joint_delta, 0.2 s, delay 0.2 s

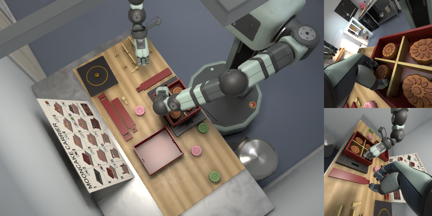R joints 93 71 92 120 57 -4 -90, 443 -221 175, 0 0 -100, 61 79 0, 18, tips 13 24 104, 18 55 105, 4 55 105, -10 56 102. L joints 98 -8 34 56 -1 -60 -113, 485 -61 64, 0 0 -100, 67 74 0, 25, tips 12 -13 104, 13 -64 105, 5 -37 56, -8 -35 49. Torso joints 815. Base. Camera 806 310 1351, -21 -26 -94, -72 69 -3

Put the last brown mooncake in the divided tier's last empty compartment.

Rt500500500i501500500m500500500r500500500 L500500500500500500500503t500502500i500499500m500500500r500500500 B500500500
